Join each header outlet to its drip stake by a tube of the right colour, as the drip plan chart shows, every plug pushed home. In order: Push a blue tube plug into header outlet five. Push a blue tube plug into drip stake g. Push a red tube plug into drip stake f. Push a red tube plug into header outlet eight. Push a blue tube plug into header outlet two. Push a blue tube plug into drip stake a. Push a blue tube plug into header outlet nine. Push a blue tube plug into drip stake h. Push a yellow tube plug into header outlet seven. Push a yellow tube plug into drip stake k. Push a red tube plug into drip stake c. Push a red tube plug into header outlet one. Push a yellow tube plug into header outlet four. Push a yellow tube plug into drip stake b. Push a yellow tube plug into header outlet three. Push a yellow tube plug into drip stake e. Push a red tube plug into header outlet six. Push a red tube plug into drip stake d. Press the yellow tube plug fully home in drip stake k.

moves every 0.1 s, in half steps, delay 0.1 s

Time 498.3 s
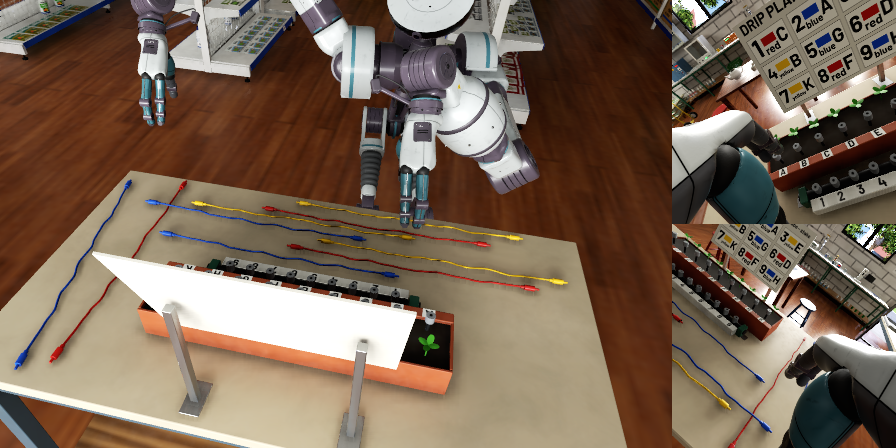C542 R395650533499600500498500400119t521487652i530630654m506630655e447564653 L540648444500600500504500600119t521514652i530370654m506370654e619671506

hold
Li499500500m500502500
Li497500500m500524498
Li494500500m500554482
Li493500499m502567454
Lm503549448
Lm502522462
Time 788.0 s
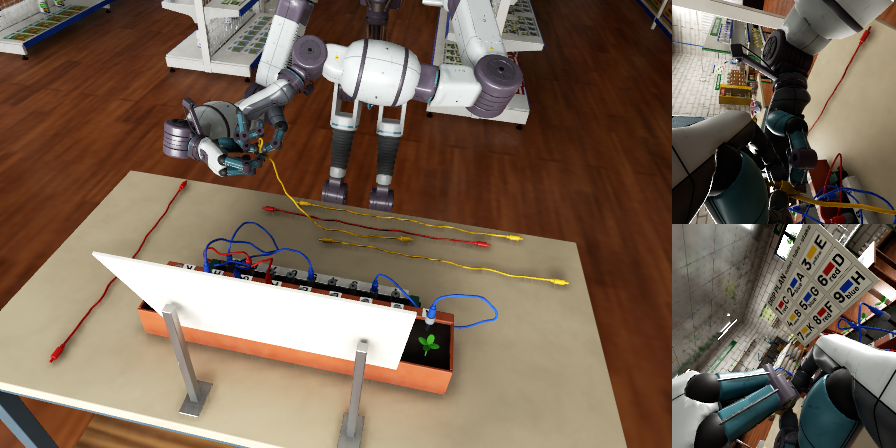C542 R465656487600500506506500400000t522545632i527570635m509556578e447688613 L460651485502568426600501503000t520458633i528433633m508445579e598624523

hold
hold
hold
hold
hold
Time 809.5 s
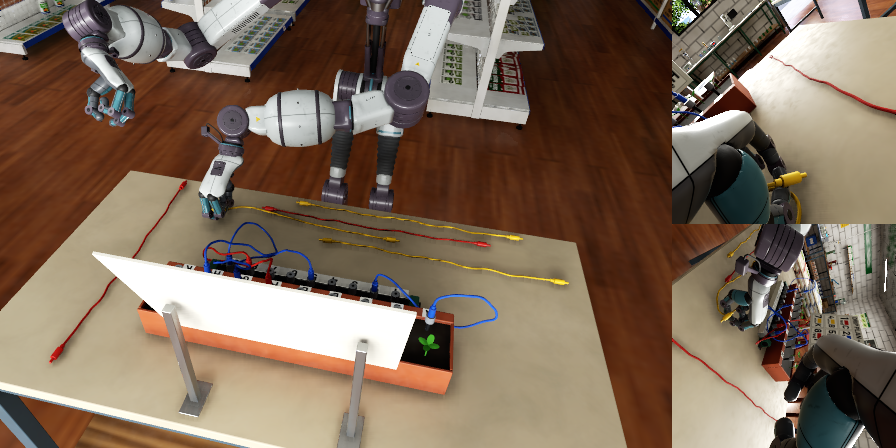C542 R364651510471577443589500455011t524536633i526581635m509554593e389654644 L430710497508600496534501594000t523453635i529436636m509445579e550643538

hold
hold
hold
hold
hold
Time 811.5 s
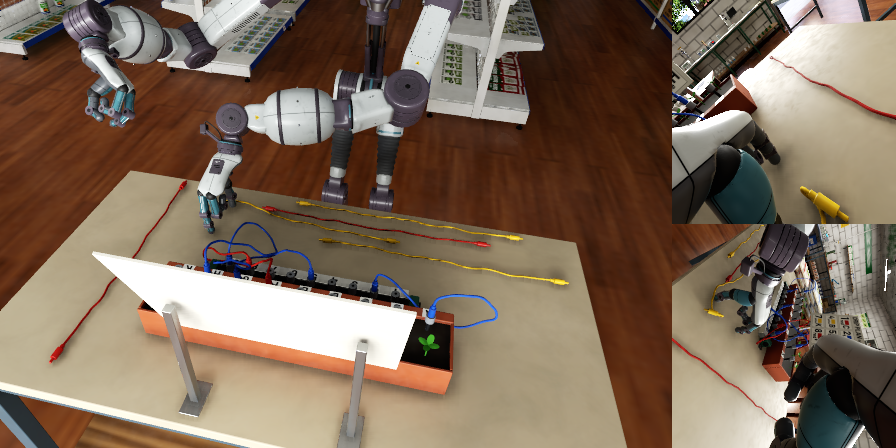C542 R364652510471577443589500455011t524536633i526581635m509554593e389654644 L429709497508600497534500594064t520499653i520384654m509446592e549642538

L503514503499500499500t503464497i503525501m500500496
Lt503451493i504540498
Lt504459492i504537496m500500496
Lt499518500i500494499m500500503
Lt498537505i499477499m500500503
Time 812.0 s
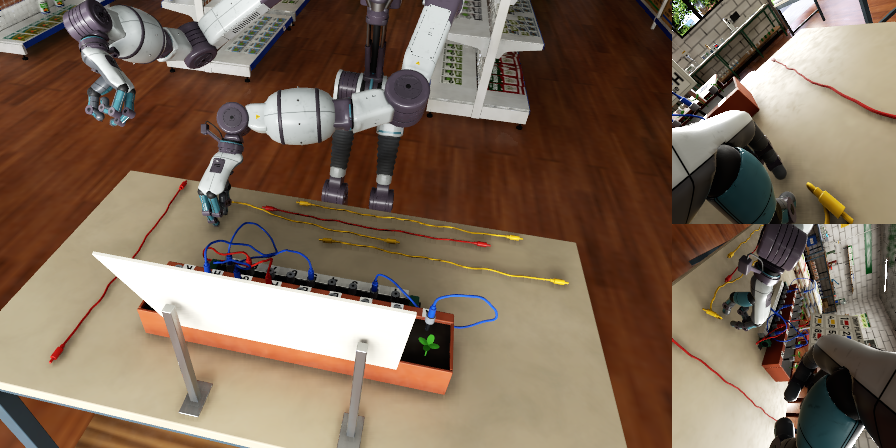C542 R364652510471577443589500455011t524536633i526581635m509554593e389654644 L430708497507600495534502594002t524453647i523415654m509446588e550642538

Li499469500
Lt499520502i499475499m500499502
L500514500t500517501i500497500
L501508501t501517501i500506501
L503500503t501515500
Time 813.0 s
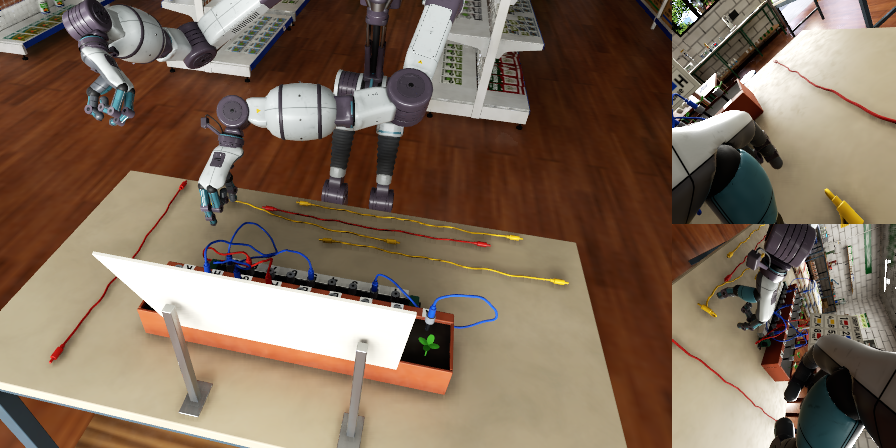C542 R364651510471577443589500455011t524536633i526581635m509554593e389654644 L431703498508600496534501594057t522496653i521393655m509445593e551640536

L537436502e540456464
L545430505e547468471
L547428506e546472475
L544430506e543470478
R500504500500500500500 L534448505
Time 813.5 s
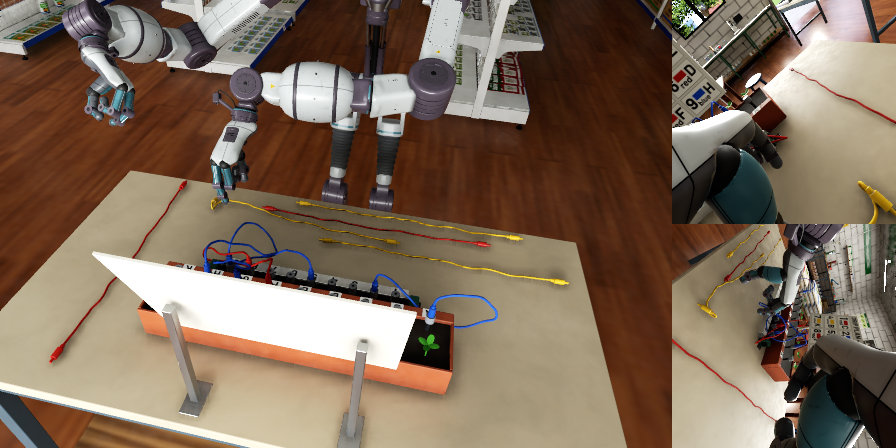C542 R364651510471577443589500455011t524536633i526581635m509554593e389654644 L441684499508600495534502594054t521493653i521392655m509445593e562630528

L523464502
L511482500
hold
R499500501
hold
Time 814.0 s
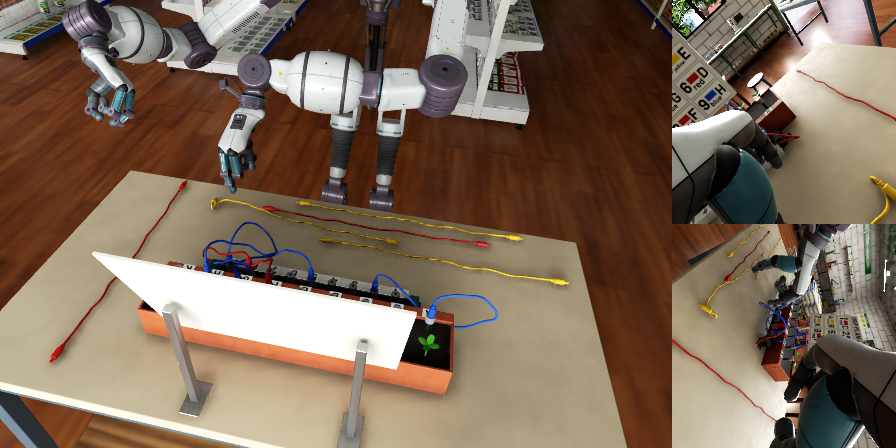C542 R364651510471577443589500455011t524536633i526581635m509554593e389654644 L446678499508600496534501594054t521493653i521392655m509445593e567626525

hold
R503500500
R507500496501502499500
R514496491504504498500e496492496
R524492487506506497500e490486493
R534488485507508496500e488484489
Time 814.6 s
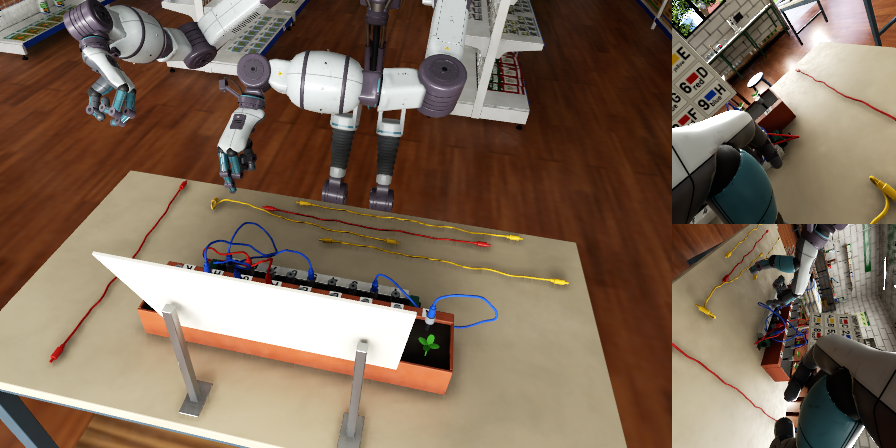C542 R365651510470578444588500453011t524536633i526581635m509554593e388653643 L446678499508600496534501594054t521493653i521392655m509445593e567626525

R541488483511510494500e490482485
R546482480511512494500e488476480
R553480479513514493500e485474481
R558486480514516491500e485474481
R562484482513520493500e484470479
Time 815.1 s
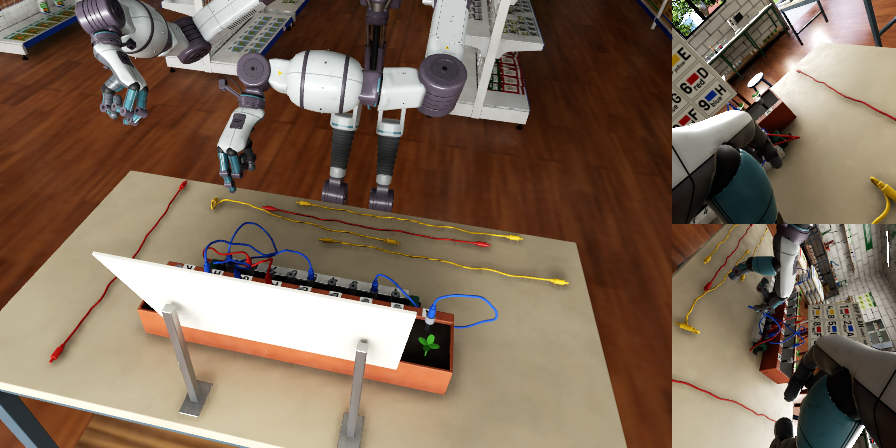C542 R376647505469584456583501444011t524536633i526581635m509554593e385648639 L446677499508600496534501594054t521493653i521392655m509445593e567626525

R563480483511522491500e484466482
R566486486511524491500e484464482
R565486490511526491500e483462483
R565488493510526490500e483462483
R562494496508526491500e484462488
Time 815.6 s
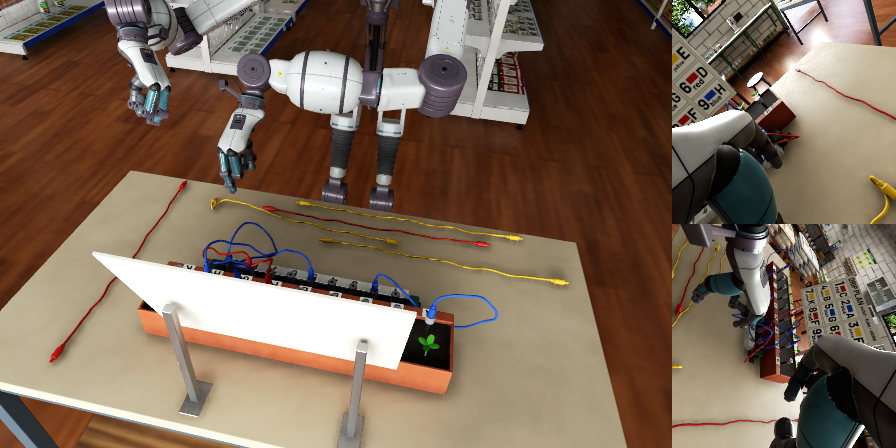C542 R393643502467590473569503428011t524536633i526581635m509554593e381638634 L446678499508600496534501594054t521493653i521392655m509445593e567626525

R558496497505528491500e484462490
R555496500504528490500e484462493
R551502504504528490500e486466495
R545500505503526491500e486466495
R541500506500524492500e487466499
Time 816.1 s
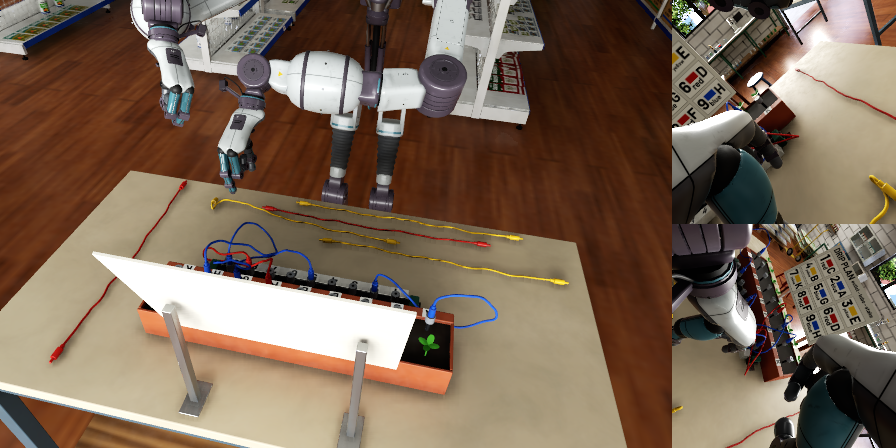C542 R409642502469594487548504412011t524536633i526581635m509554593e377628630 L446678499509600496534501594054t521493653i521392655m509445593e567626525

R536506506500524492500e489472500
R528506508498520493500e490474502
R523506508500518494500e492478503
R521504507500514494500e493482502
R516502504498512496500e494484500
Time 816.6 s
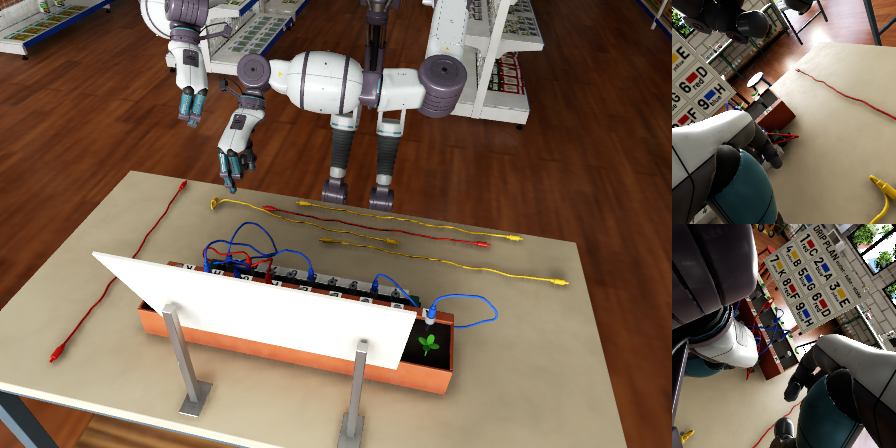C542 R418643504473596493529501404011t524536633i526581635m509554593e374621630 L446678499508600496534501594054t521493653i521392655m509445593e567626525

R510504504498508496500e496492502
Re497496503
R501500501
R501500501500500500500
hold
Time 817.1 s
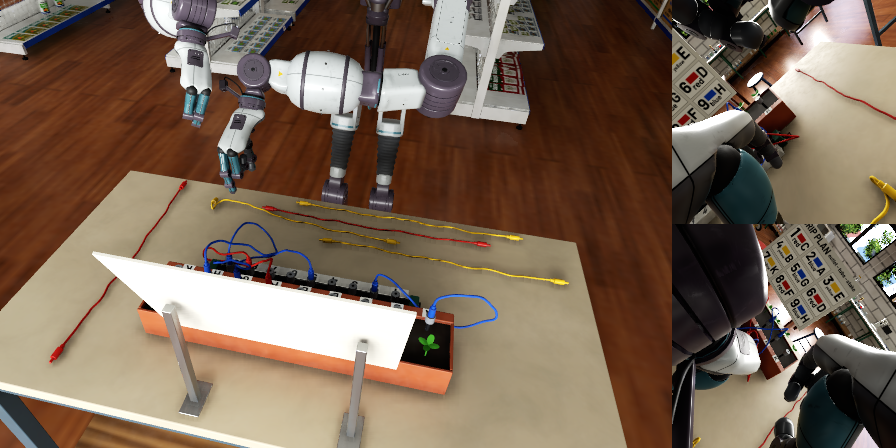C542 R421644505475597494523500403011t524536633i526581635m509554593e373619630 L446678499508600496534501594054t521493653i521392655m509445593e567626525

hold
R506502497499496501500 L513496498t500498500i500502500
R511504494496490504500 L530490495500498500500t500495500i500505497
R521506492495482509500 L555484489501496501500t500493496i501509492
R531508491493476510500 L577478483501496501500t501490489i502510486e575490488
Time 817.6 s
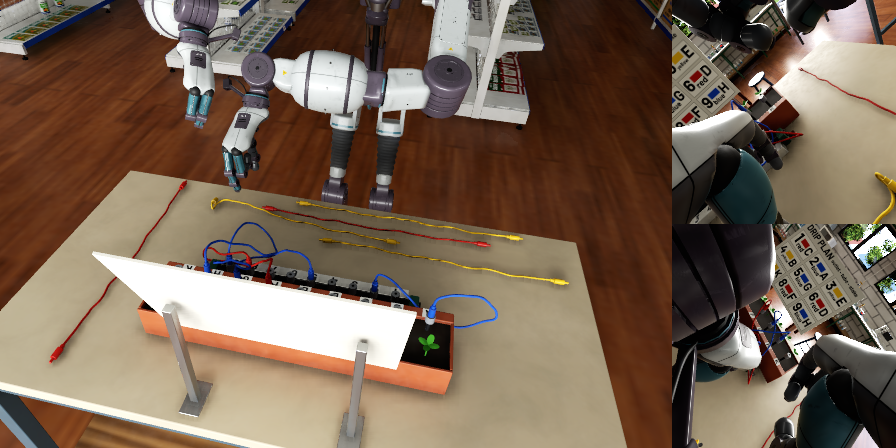C542 R422644504473596491528499404011t524536633i526581635m509554593e373619630 L450676498508600496533501594049t522490653i521396653m509445593e570626524

R536510488492472512500 L591472479501496501500t502489483i503509484e589484488
R538510486490470513500 L596470478500494503500t502492485i502509489e592484491
R538512486490470513500 L597478479501494501500t501493490i501509495e595492496
R536512485489470512500 L597482479501496501500t500493496i501510499e595494499
R536510485489468512500 L597490479501496501500t500491498i501506499e596494506
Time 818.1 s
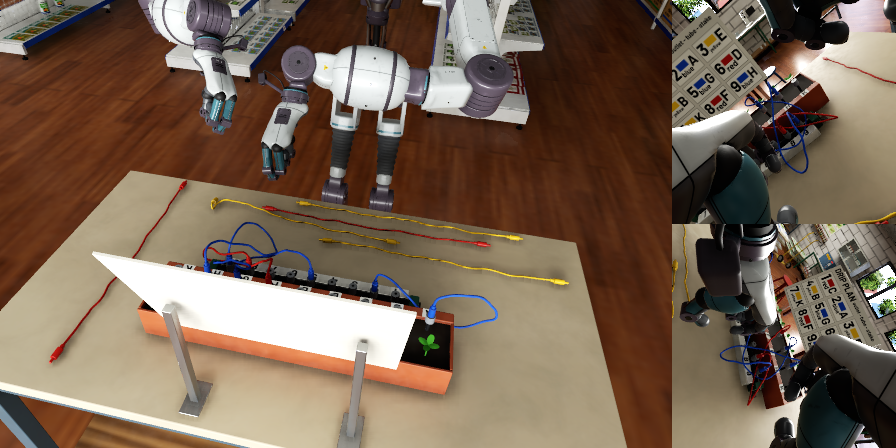C542 R432647500467591475552496415011t524536633i526581635m509554593e374621628 L474670493506600497529502596026t524475634i525413636m509445593e593624522

R536512488490468513500 L600502479503494500500t500492500i501505500e596496512
R535508486490470513500 L601506478501494501500t501494500i501504500e595496516
R535512486489470512500 L601510478503494503500t500499500e595498522
R535514486489470512500 L601510478503494503500t500499500i500502500e594498526
R535510486490470513500 L601510478501494501500t500498500e593494530
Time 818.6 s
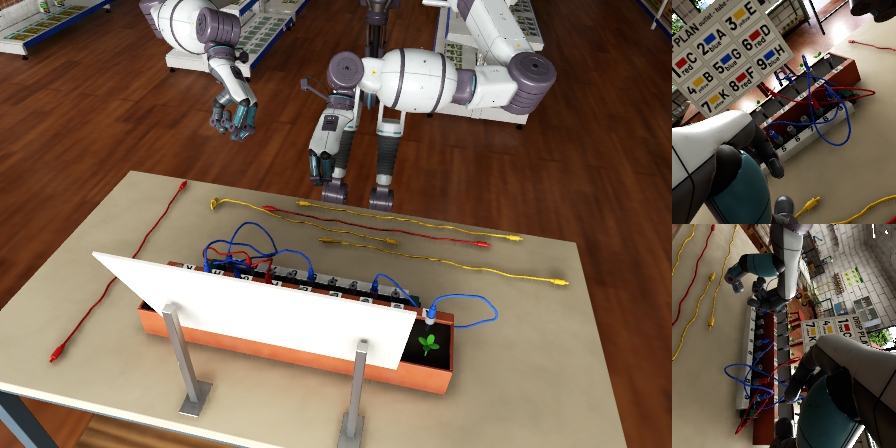C542 R441650496466584457575496434011t524536633i526581635m509554593e376623627 L501670487504600498524501597013t524466634i526420635m509445593e619623526

R534512488492470512500 L600514479501494501500t500498500e590494533
R531510488492472509500 L597516479t500498498i500504498m500501499e587492536
R522508491493480507500 L594526479501496501500t500499500i500501500m500501500e582496539
R514506494496488504500 L590538481501494501500t500499499i500501499e576500542
R506504497499494501500 L587550481501494501500t500499501i500498501m500500501e570504542
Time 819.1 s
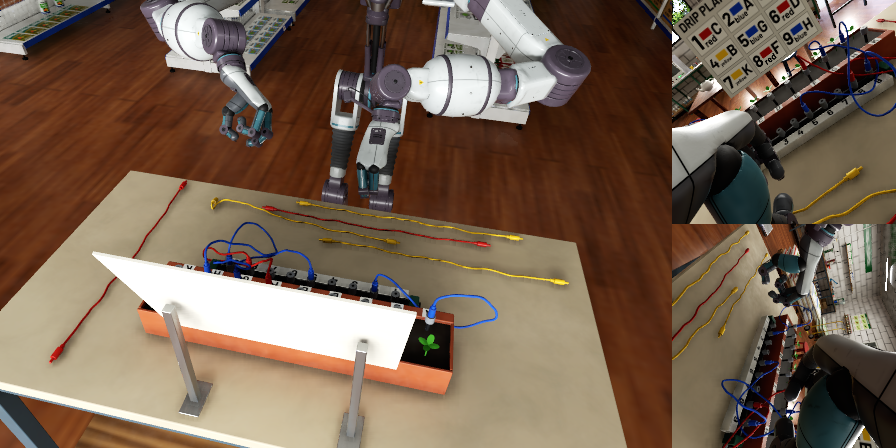C542 R449652492470577444588500453011t524536633i526581635m509554593e377624624 L527675482502600499520501598009t524464633i526422635m509446592e643621535

L583554482500496503500t500499500e565504542
L579562484500496503500e556508542
L572564485e546508538
L555568489500498500500e530512532
L534572494500498500500e515520522
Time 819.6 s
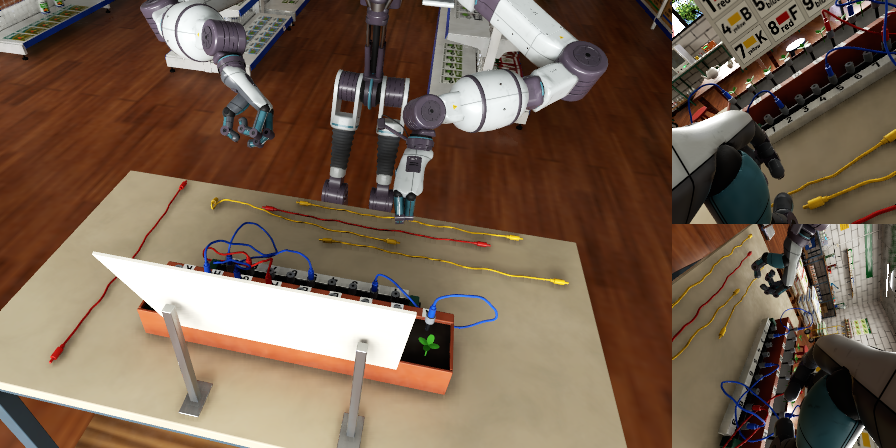C542 R450652492471577443589500455011t524536633i526581635m509554593e377625624 L548691477501600499516501599009t524463633i526421635m509446593e659623546

L514558497e503520511
L506544500
L500520500
hold
hold
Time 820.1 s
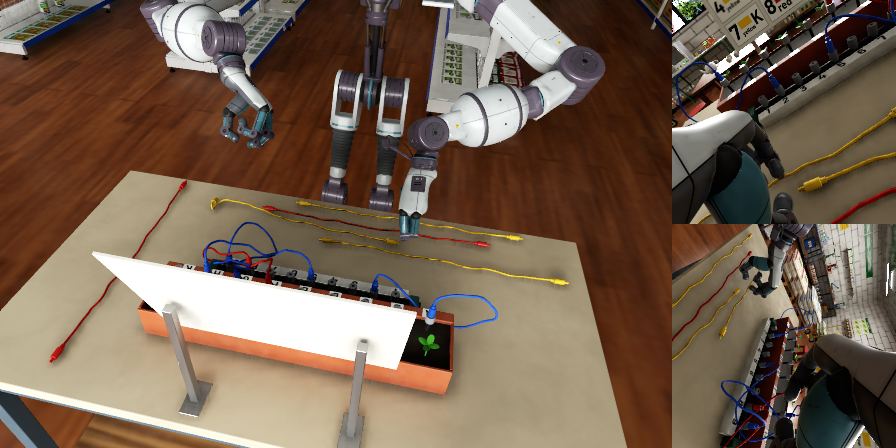C542 R450652492471577443589500454011t524536633i526581635m509554593e377625624 L551702477501600499516501599009t524463633i526421635m509446593e660627550

hold
L490510499500504500500
L482522496500508500500
L476532496500510500500
L476534496500510500500
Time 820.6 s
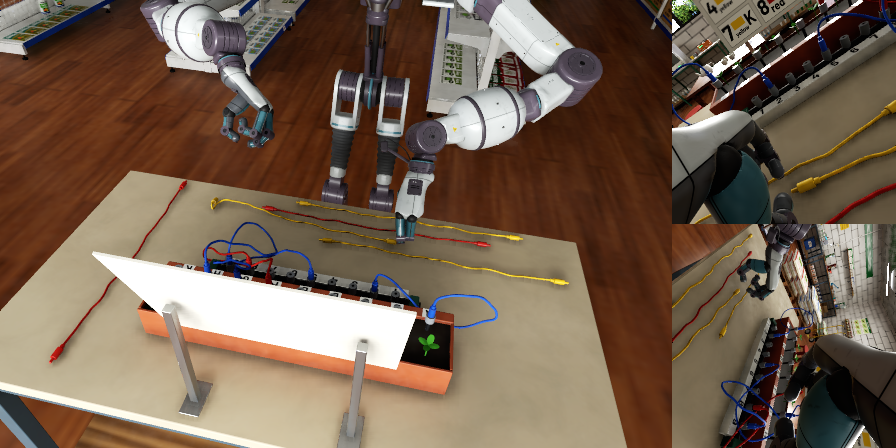C542 R450652492471577443589500454011t524536633i526581635m509554593e377625624 L549706476501600499519500598009t524463633i526421635m509446593e659628549

L484534496500508500500
L494528500
L499522501
L500516500
L500508500
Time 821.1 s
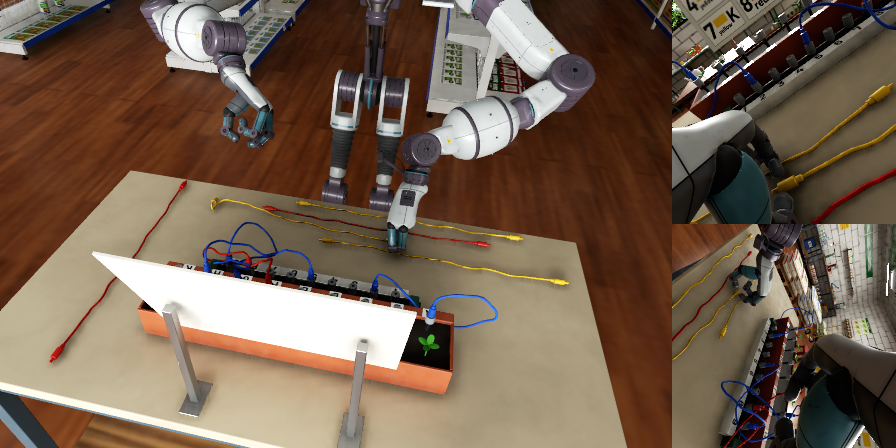C542 R450652492471577443589500454011t524536633i526581635m509554593e377625624 L546713476501600500524500597009t524463633i526421635m509446593e655632549

hold
hold
Lt500497500i500503500
Lt500495500i500504500
Li500504500
Lt500497500i500504501
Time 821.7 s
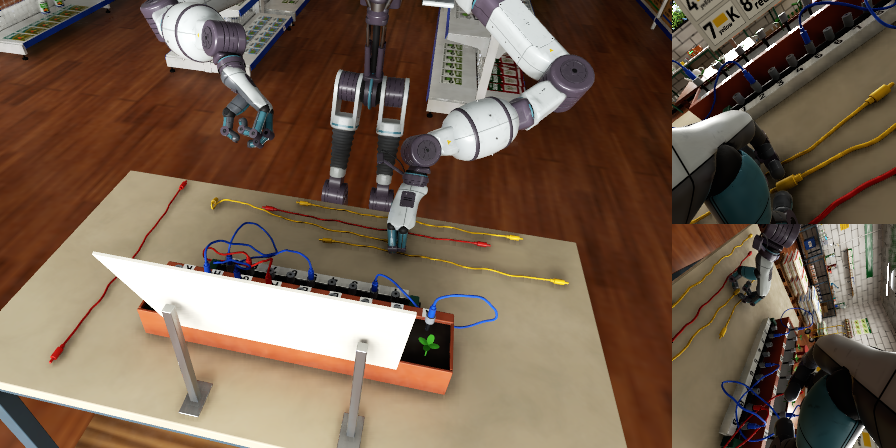C542 R450652492471577443589500454011t524536633i526581635m509554593e377625624 L546714476500600499524501597004t524460633i526424635m509446593e655633549

Lt500498500i501504501
Lt500498500i501504500
L501504501t500497500i501505500
Lt500498499i500503499m500500499
Lt501493496i501508496m500500497
